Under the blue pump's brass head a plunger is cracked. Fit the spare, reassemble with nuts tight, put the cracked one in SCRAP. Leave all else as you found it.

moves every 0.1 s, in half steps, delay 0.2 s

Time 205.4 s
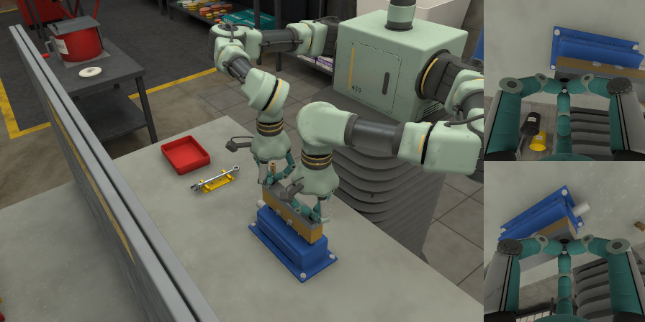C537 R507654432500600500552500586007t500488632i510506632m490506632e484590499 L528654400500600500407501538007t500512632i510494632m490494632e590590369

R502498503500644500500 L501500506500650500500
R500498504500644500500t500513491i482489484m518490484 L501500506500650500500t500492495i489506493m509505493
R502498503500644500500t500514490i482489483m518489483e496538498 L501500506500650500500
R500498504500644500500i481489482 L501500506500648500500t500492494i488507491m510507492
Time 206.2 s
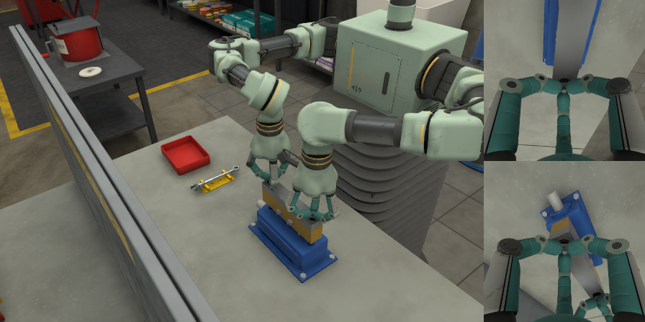C537 R507654432500600500586500450007t500489632i510506632m490506632e483598498 L528654400500600500540500592007t500511632i510494632m490493632e590583370

R502498503500644500500 L501500506500650500500i485509488m514508489
R502498503498622501500 L501500506500626500500t500489491i484509487m514509488
R502498503498580501500 L501500506500584500500m515509487
Lt500488490i483510486m516509486
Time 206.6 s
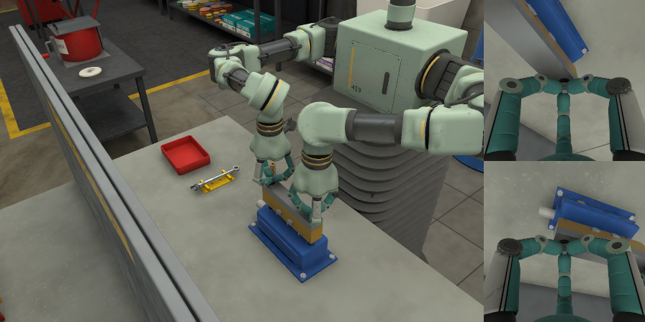C537 R507654432500600500527500404007t500489632i510506632m490506632e483603498 L528654400500600500593500536007t500511632i510493632m490493632e590581371

R502498503500516500500
L500500504t500487490i483511485m519509485
Lt500486489i483512484m520509484
hold
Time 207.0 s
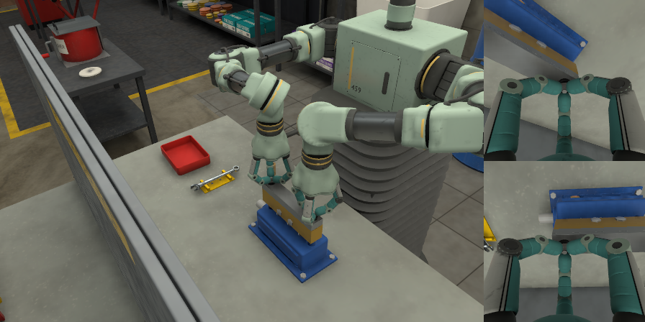C537 R507654432500600500502500400008t500489632i511506632m490506632e483606497 L528654400500600500599500511008t500512632i509493632m489493632e590580371

Rt500508495i488493491m511493491 Lt500492494i490507492m511505492
Rt500499500i499500500m501500500 Lt500501500i499500500m500501500
Rt500498500i501501500m499501500 Lt500502500i501499500m499499500
Rt500497500i503502500m497501500 Lt500503500i503498500m497498500
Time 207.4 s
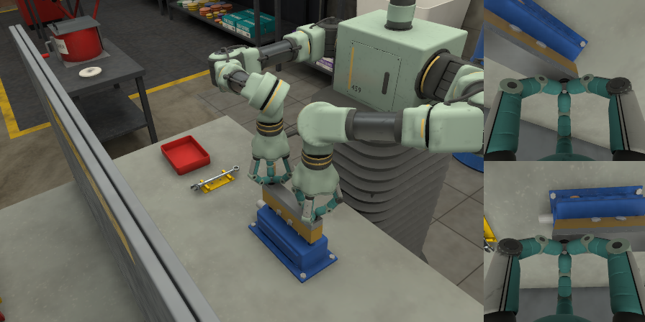C537 R507654432500600500501500400008t500488632i511506632m490506632e483606497 L528654400500600500599500510008t500512632i509493633m489493632e590580371

Rt500496500i504502500m496502500 Lt500504500i504498500m496498500
Rt500492500i507504500m492504500 Lt500508500i508496500m493496500
Rt500490500i509505500m491505500 Li507497500
Ri507504500 Li505498500m497498500
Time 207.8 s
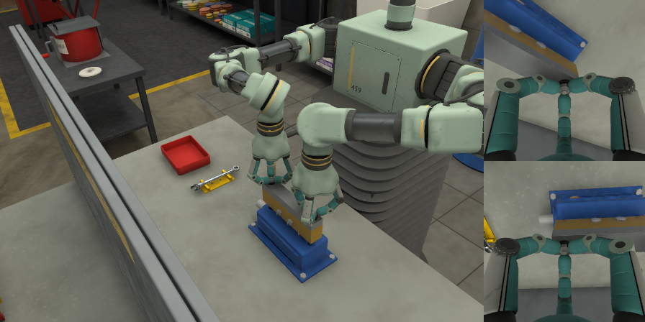C537 R507654432500600500501500400014t500485632i513508632m487508632e483606497 L528654401500600500600500510015t500515632i512491632m486492632e590580371

hold
hold
Li501501500
hold
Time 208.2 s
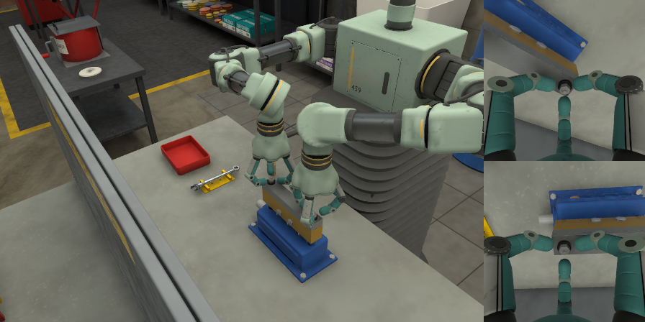C537 R507654432500600500501500400032t500476632i521512632m479512632e483606497 L528654401500600500599500510026t500521632i518489632m482490632e590580371

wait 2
R499488503 L502486503
R499472503 L502470503
R501456502 L501454502
R502446503 L501446502
R502450503 L501452502e501466513
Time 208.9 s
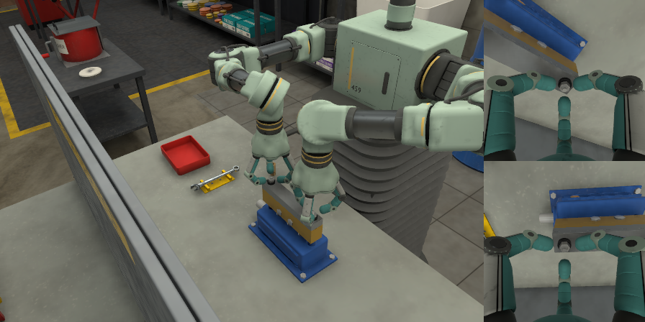C537 R507652432500600500501500400033t500476632i521512632m479512632e483605497 L528652401500600500600500510026t500521632i518490633m482490632e590579371

Le500472512
L500484504
hold
hold
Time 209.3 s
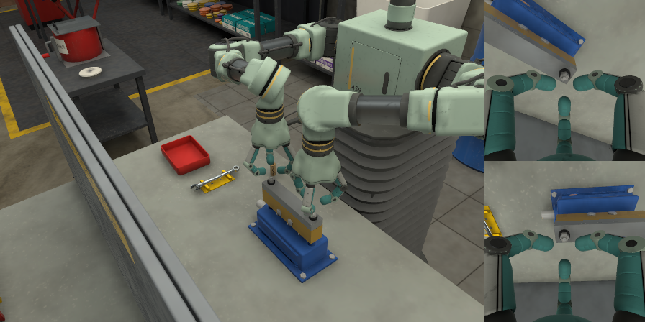C537 R507645432500600500501500400033t500476632i521512632m479512632e483600497 L528645400500600500599500510026t500521632i518490633m482490632e592574373

L501496502
hold
R482496517500478500500 L493496520500478500500
R448496541500442500500 L476496551500436500500
R412496564499406498500 L462496582500396500500
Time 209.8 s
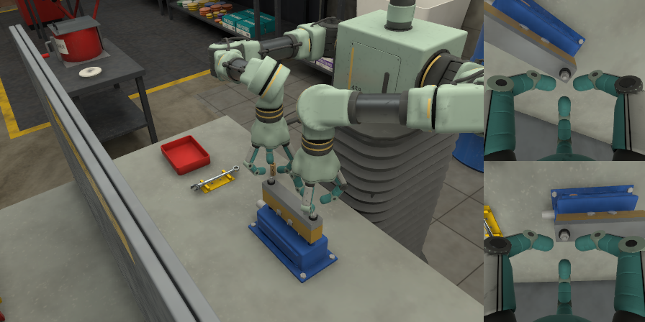C537 R507645432500600500501500400033t500476632i521512632m479512632e483599497 L528645400500600500599500510026t500521632i518490633m482490632e592573373

R391498576499382498500 L452498601500370500500
R385498577499372498500 L449498608500360500500
R388498571500368500500 L449498608500356500500
R392496562500368500500 L450496607500354500500
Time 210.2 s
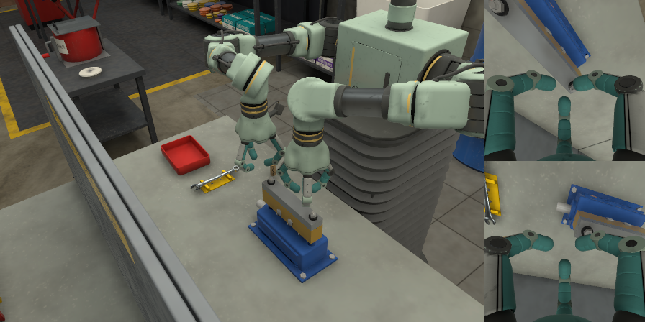C537 R496645439500600500539500408033t500476632i521512632m479512632e479596507 L523645410500600500586500550026t500521632i518490633m482490632e584573377

R397496557499368503500 L450496607500354500500
R400496550498368501500 L450496607501354502500
R405496547498368501500 L449498608501354502500
R412498543500368500500 L450500607501354502500
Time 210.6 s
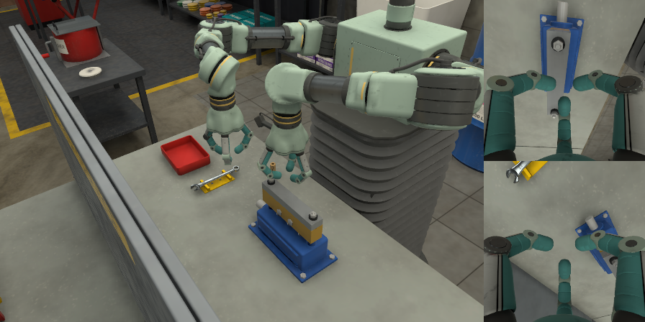C537 R479645450501600500590499455033t500476632i521512632m479512632e475591520 L515645426500600499527501596026t500521632i518490633m482490632e570574384

R420502537501366502500 L450504607500354500500
R428510532501366502500 L451510604500354500500
R437520527499366503500 L454520600500354500500
R447532524498368501500 L454532597501356502500
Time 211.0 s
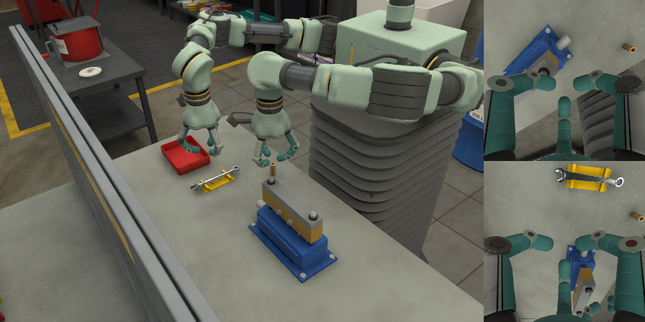C537 R464645457501600500597499524033t500476632i521512632m479512632e474587527 L507645443500600500451500587026t500521632i518490633m482490632e557577395

R456546520498368501500 L457546594501356502500
R467558519500368500500 L458558591501356502500
R475570517501368502500 L459568590501354502500
R484574516501366502500 L460576587500354500500
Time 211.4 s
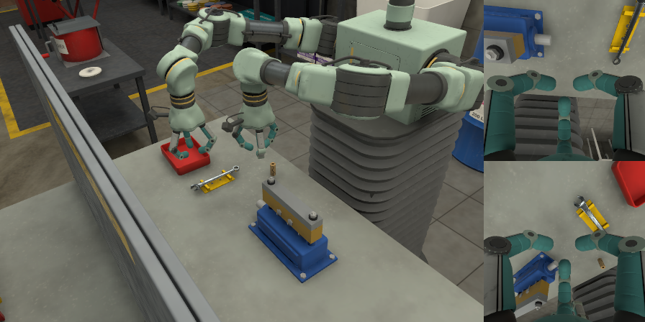C537 R455650461501600500557500582033t500476632i521512632m479512632e474588529 L499650458500600499404500528026t500521632i518490633m482490632e546582407

R490578519498366501500 L462580586500354500500
R497580523498366501500 L462580586500354500500
R502580529498368501500 L462580586501354502500
R507580533500368500500 L462580586501354502500
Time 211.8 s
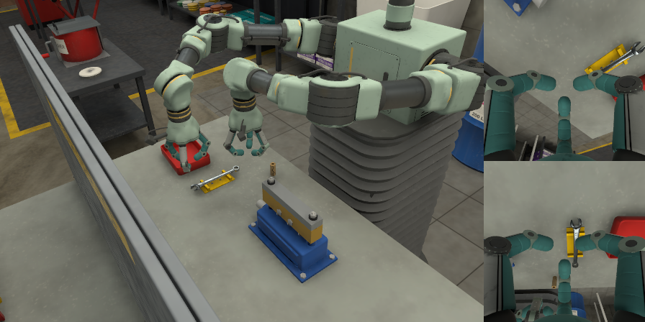C537 R451662463500600500490500599033t500476632i521512632m479512632e472593530 L492661472501600500412500452026t500521632i518490633m482490632e537593419

R512580537500368500500 L461580585501356502500
R513568534500390500500 L467568572500378500500
R509544525500428500500 L480544546500420500500
hold
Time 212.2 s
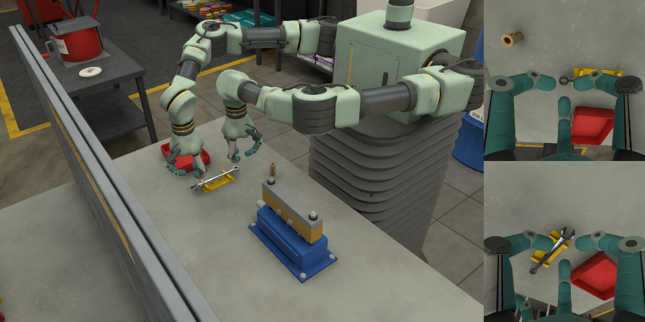C537 R451675468500600500427500569033t500476632i521512632m479512632e471598534 L485674486500600500471500404026t500521632i518490633m482490632e532606433

hold
hold
hold
hold
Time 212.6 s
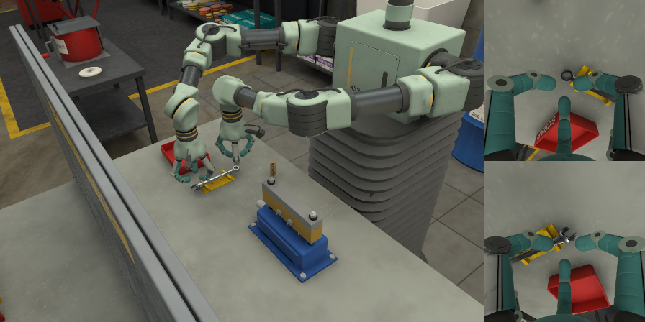C537 R452680471501600500410501543033t500476632i521512632m479512632e471601536 L483680492500600500506500400026t500521632i518490633m482490632e531612441

R503496501
hold
R505494497 L506496499
hold
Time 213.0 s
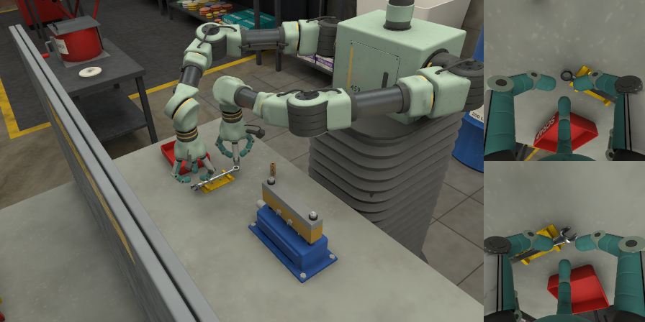C537 R452681471501600500409501542033t500476632i521512632m479512632e471601536 L483680492500600500506500400026t500521632i518490633m482490632e531612441

L505496497
hold
hold
hold
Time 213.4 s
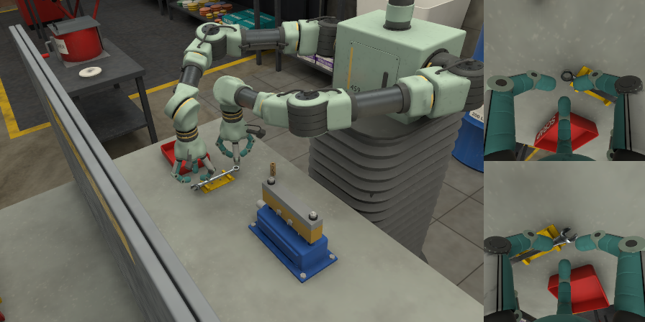C537 R452680471501600500410501543033t500476632i521512632m479512632e471600536 L483680492500600500506500400026t500521632i518490633m482490632e531612440

R497520499 L499518498
R491540500 L495538499
R491556500 L495554499
R493556500 L496554498
R499546498 L499542498
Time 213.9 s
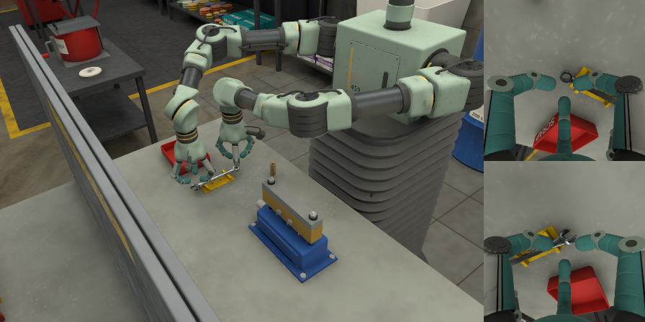C537 R452683471501600500410501543033t500476632i521512632m479512632e471602535 L482682491500600500506500400026t500521632i518490633m482490632e531613441

R502534499 L502532499
hold
L504508500
hold
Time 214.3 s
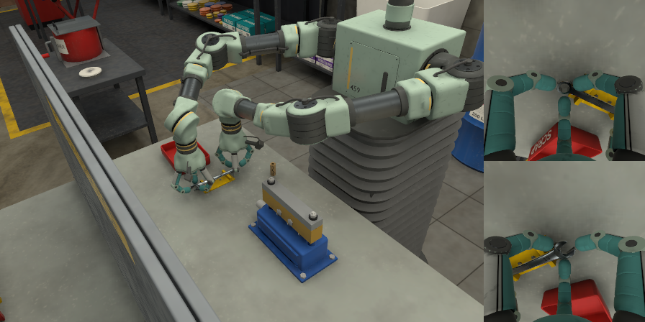C537 R450691471501600500410501543033t500476632i521512632m479512632e471607534 L481690491500600500506500400026t500521632i518490633m482490632e531618442

R503498501
hold
hold
R506496503t500506500i496498500m504497500 L503498501t500495500i496502500m504502500
R509496504 L503500501
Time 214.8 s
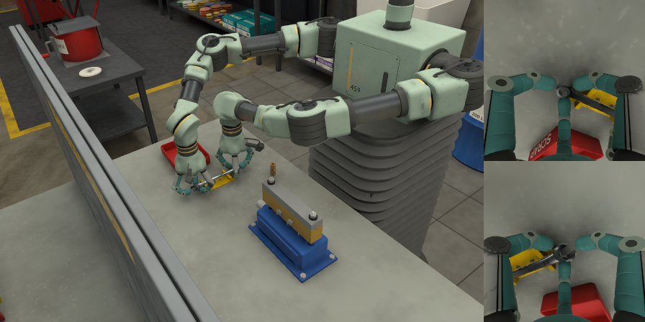C537 R450692471501600500410501543033t500476632i521512632m479512632e471608534 L482691491500600500506500400026t500521632i518490633m482490632e531619442

R509496504i496498500 Li496502500m504502500
Rt500498500i496498500m499500500 Lt500501500i496502500m501501500
Rt500500499i498499498m502498498 Lt500500499i498501498m502501499
Rt500502498i495497497m505496497 Lt500498498i495503496m504503497
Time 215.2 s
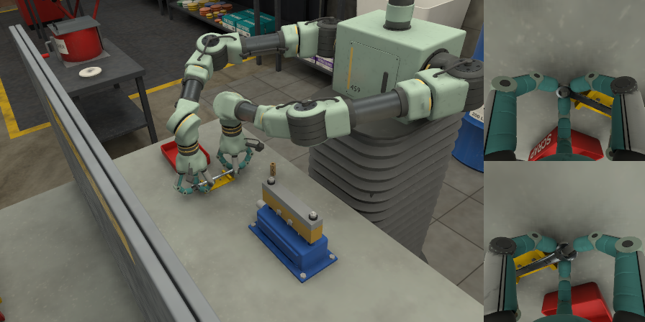C537 R451692471501600500410501543026t500480633i519511633m482511633e471608534 L481692491500600500506500400019t500517632i516491633m485491632e531620443

R504494500t500504498i493497496m507495496 L503494498t500496498
R504488500i494498497m506496497 L503488498t500497499i496502498m503502498
R504478500i494498497 L503478498i496502498m503502498
R504466500t500503498m506495496 L503466498
R503442498i496501498 L503442498500502500500i495502497
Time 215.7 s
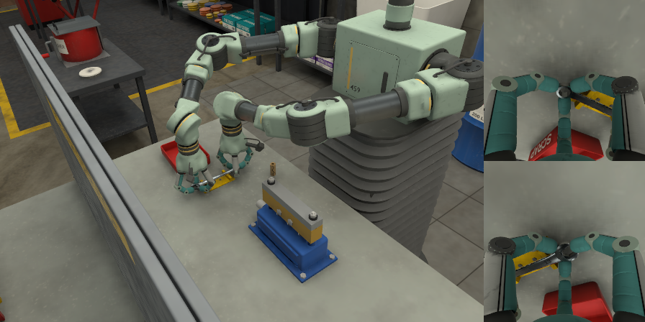C537 R451692471501600500409501542022t500481631i516507631m483511632e471608534 L482691491500600500506500400018t500517632i515492632m486492632e531619443

R506418494498504501500t500504499i495501499m507494496 L507420492
R512402477498508501500 L517402469500508500500m504502498
R520396459500514500500i495501499m506493496 L528398445500512500500e509440431
R527400438501518502500 L538400418500518500500t500497498
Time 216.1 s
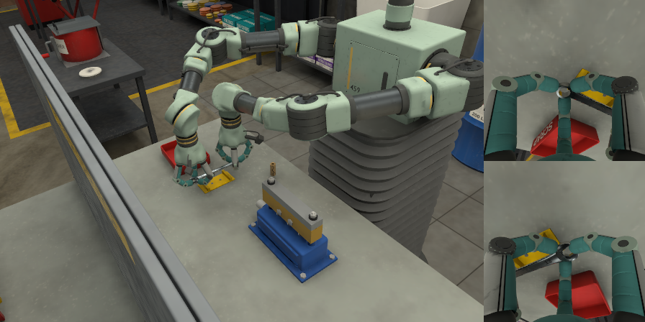C537 R452683471500600500410501543020t500482631i515506631m484511632e471603535 L482683491500600500505500400018t500517632i515492632m486492632e531615441

R533404426503522501500 L544406403500520500500i495503497m504503497
R535408420500524500500t500503498 L549408396500522500500t500496498i494503497m505503497
R538408421500524500500m506492496 L551408395500524500500i494503496
R539410423500524500500 L551410395500524500500
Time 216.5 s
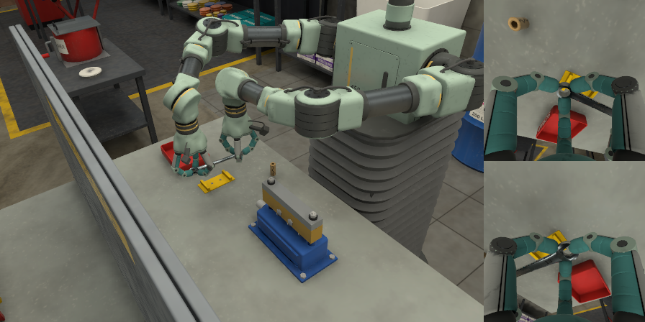C537 R455668462500600500414500551019t500482631i514506631m484511632e472595530 L487668478500600500496500400017t500517632i515492632m486492632e533605428

R540412422500524500500 L550412393499524498500
R543422418500526500500 L553424387499524498500
R546438411500526500500i495503498m505492495 L554438381500526500500
R549458408500528500500 L558460375500528500500
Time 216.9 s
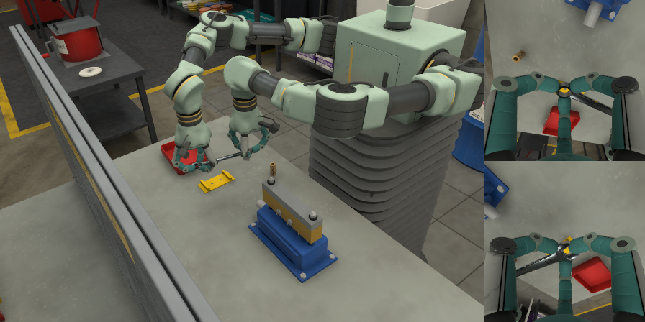C537 R460654449500600500421500562019t500482631i514506631m484511632e476587519 L494654462500600500483500401017t500517632i515492632m486492631e541594412

R550478407500528500500 L559478374500528500500
R548502415500526500500 L554502384499526498500
R541518431500522500500 L546518403499522498500
R530520455i496503499m505491495 L531520436
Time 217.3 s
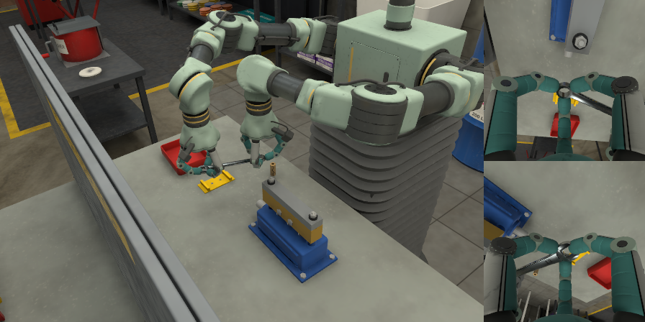C537 R467648435500600500431500573019t500483631i514507631m484511632e482584506 L502648443499600500469500405017t500517632i515492632m486492631e552588396

R515510478498508501500
R508502493498504501500
Rm505491495 L503500501
Ri496504500
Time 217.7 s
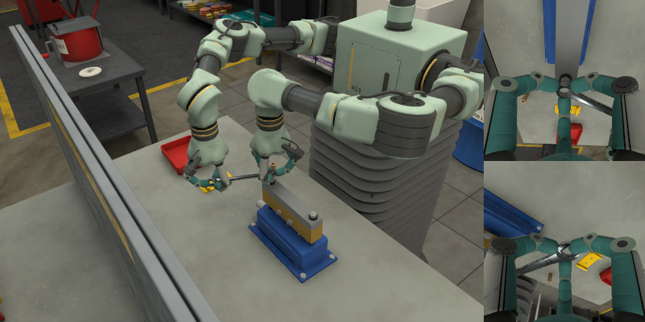C537 R471651427500600500437500577019t500483631i514507631m484511632e486586497 L507651432500600500462500408017t500517632i515492632m486492631e560588387

hold
R502498503501502502500 L501498502501500502500
R502492503503502510500 L501500502503500510500
R502484503507502517500 L501502502507500517500
R504478502508500523500 L501504502508500523500
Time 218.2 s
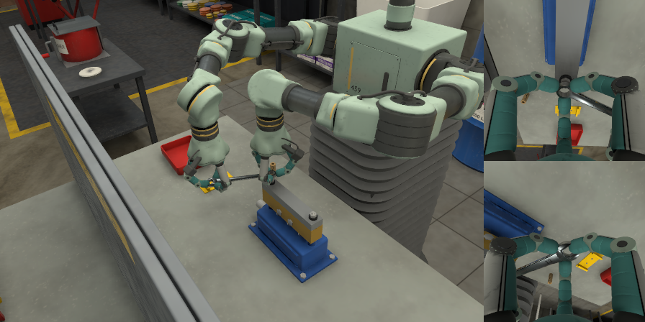C537 R471651427500600500437500578019t500483631i514507631m483511632e486586497 L507651432500600500462500408017t500517632i515492632m486492631e561589387

R505476501509500525500e519484477 L501506502509500525500
R507484500508500518500 L504506502508500518500
R507494500504502511500 L504506502
R506500503 L505506504
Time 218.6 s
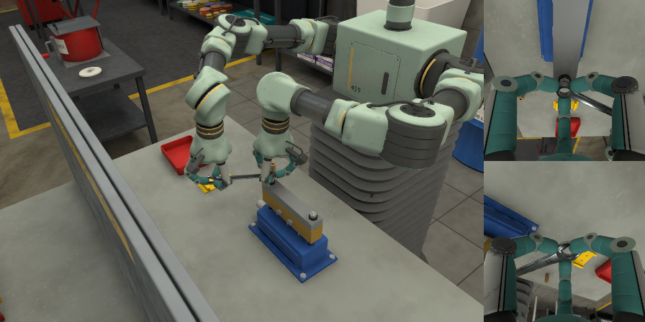C537 R471649427490599504437491577019t500483631i514507631m483511632e488583495 L507652432490599504461500408017t500517632i515492632m486492631e565592383

R505504504 L503506505
L503504505
R504502502
R502500499 L502502499
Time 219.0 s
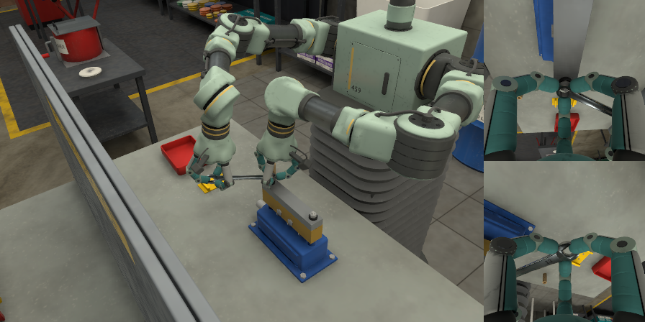C537 R472649427485599506438486577019t500483631i514507631m483511632e489583494 L507653432486599506461500408017t500517632i515492632m486492631e567595381

R501500497 L500502496
R499500498 L499502498
R499500503 L498500501
R499498505m506491495 L496500505
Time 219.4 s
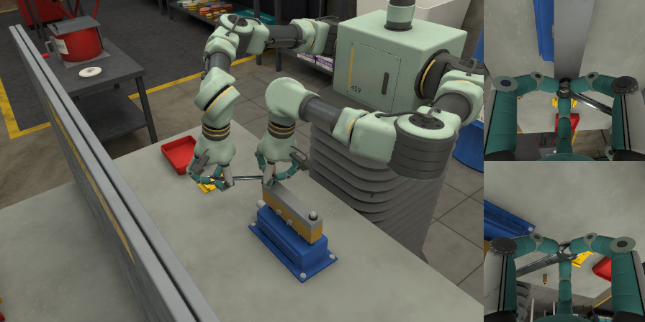C537 R472649427485599506438486577019t500483631i514507631m483511632e489583494 L507654432486599506461500408017t500517631i515492631m486492631e567595380

R495498507 L494500506
R494502506498502497500 L494500506498500497500
R496506505498502492500 L496500505496500493500
R498512504495502487500 L498498504494500490500
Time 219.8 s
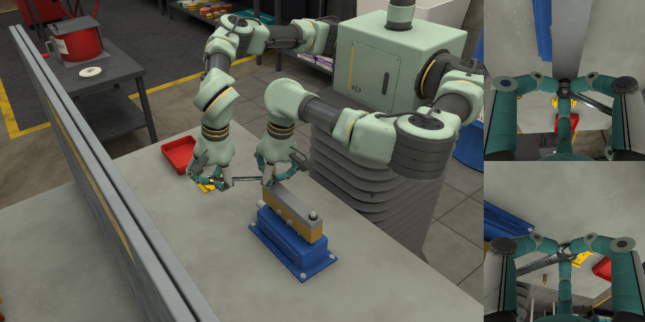C537 R471649427485599506438486577019t500483631i514507632m483511632e489583494 L507654432486599506461500408017t500517631i515492631m486492631e566595381

R498516504494500485500i497504499 L498500504494500485500
R498520504493500483500 L499500503493500483500
R499520503493500483500 L500502504493500483500
R501518502492502486500 L501502502494500485500
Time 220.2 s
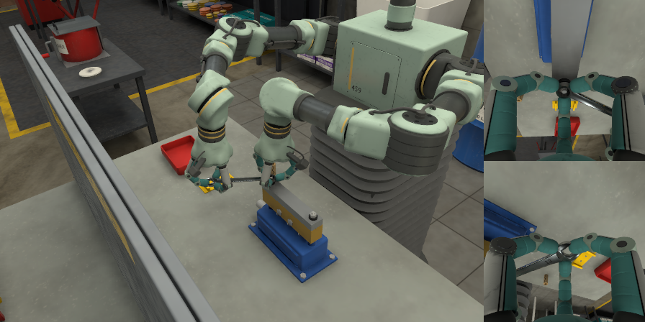C537 R471651427491599504438491578019t500483631i514507631m483511632e487586495 L507654432490599504461500408017t500517631i515492631m486492631e564594383

R503514501494502490500 L502502503496500489500
hold
L502500503498500497500
hold
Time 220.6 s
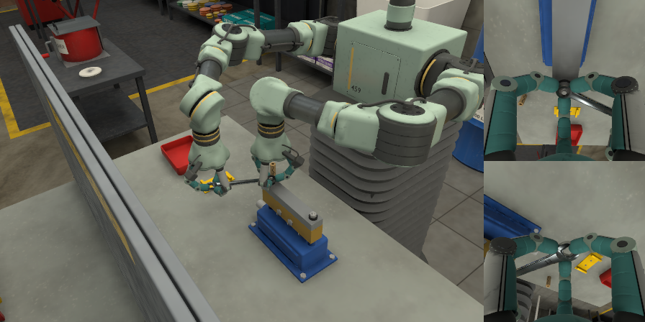C537 R471655427499600500437499578019t500483631i514507631m483511632e485589497 L507655432499600501461500408017t500517631i515492632m486492631e561592386

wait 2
Li494504497m504504497
L501498502
R502498503
hold
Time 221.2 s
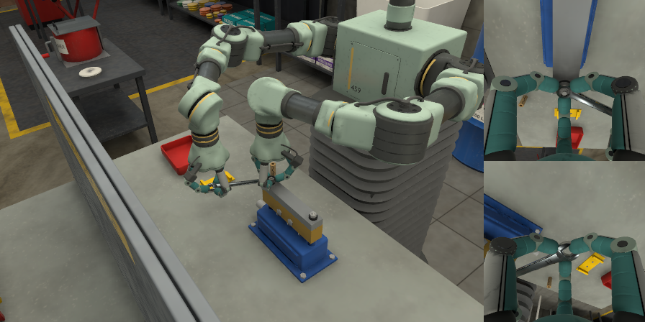C537 R471655427500600500437500578019t500483631i514507631m483511632e485590497 L507655432500600500461500408017t500517632i515493632m486493631e560591387

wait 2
R501498518500512500500t500504498i495503499m509490493 L501498502500512500500t500495497i493504496m506504497
R501498534500526500500i494503498m510489492 L501498502500526500500t500494496i492505495m507504496
R501498555500542500500m509489492 L501498502500542500500i491505495m507505496
R505498569500554500500t500504498m508489493 L502498503500554500500
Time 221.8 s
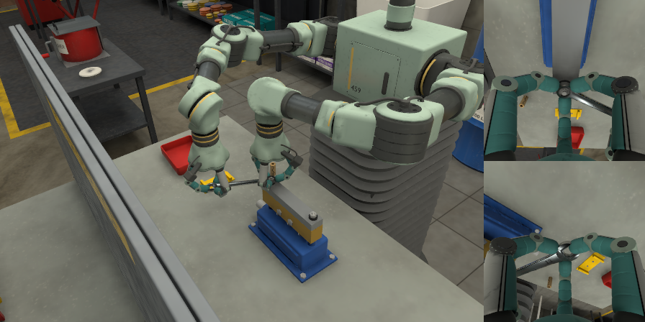C537 R471656428500600500439500579019t500483631i514507631m484511632e485590497 L507655432500600500459500409017t500517632i515493632m486493631e560591387

R510498577500562500500 L501498502500560500500
R516498581500566500500 L503498501500564500500
R523498581500568500500 L503498501500564500500
R531496579500568500500 L501498502498566501500
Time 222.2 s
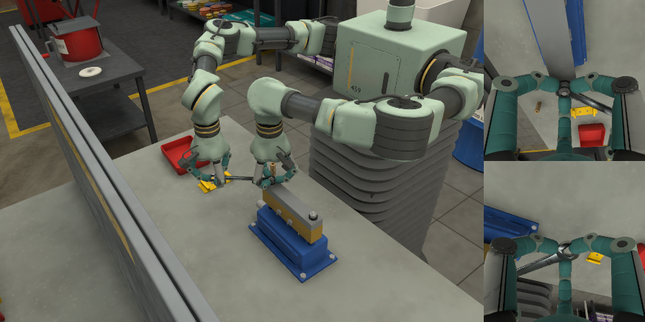C537 R471656438500600500463500593018t500483631i514507631m484511632e480589507 L507655432500600500435500424016t500517631i515493632m486493631e560590387

R536496576500568500500 L501498502500566500500
R543498572502568499500 L501498502500566500500
R548498567502568499500 L501498502501564502500
R555498563502568499500 L501498502501564502500
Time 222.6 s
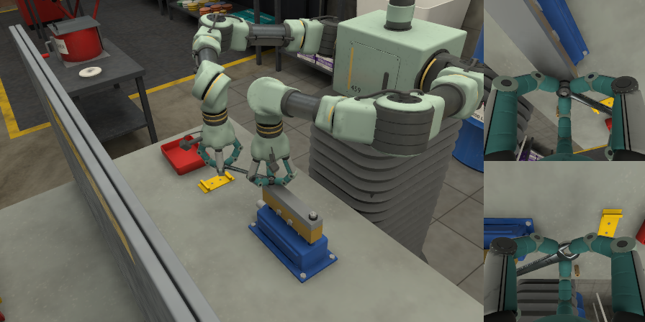C537 R476656450500600499498501600018t500483631i514507631m484511632e475589519 L507655432500600500413500451016t500517631i515493632m486493632e560588387

R561498558500568500500 L503498501501564502500
R566498555500568500500 L501498502500566500500
R569498548499568498500 L501498502500566500500
R572498542499566498500 L501498502500566500500
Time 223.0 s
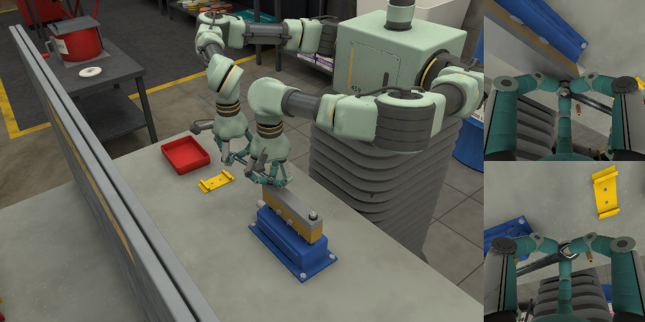C537 R484656460500600500533500595018t500483631i514506631m484511632e473590528 L507655432500600500401500484016t500517631i515493632m486493632e561587387

R575496535500568500500 L501498502500566500500
R579498529502568499500i494505499m507489493 L501498502500564500500
R582498522502568499500 L501498502500564500500
R585498516502568499500 L501498502501564502500
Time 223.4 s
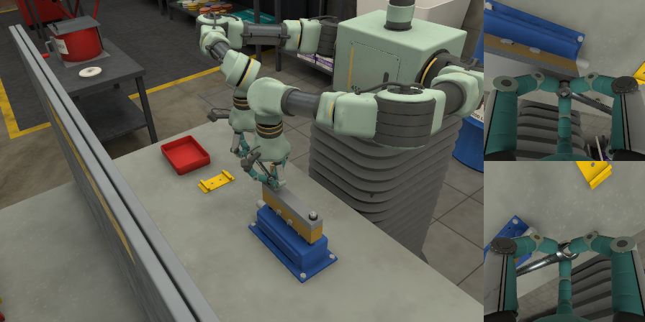C537 R495656466500600499563501577018t500483631i515506631m484510631e472592533 L507655432501600500402501519016t500516631i515493632m486493632e561585388

R586498509500566500500 L501496502499566503500
R585498500500568500500 L501496502499566503500t500495498m508505495
R586498493500568500500 L501498502500566500500
R586496485500568500500 L501498502500566500500
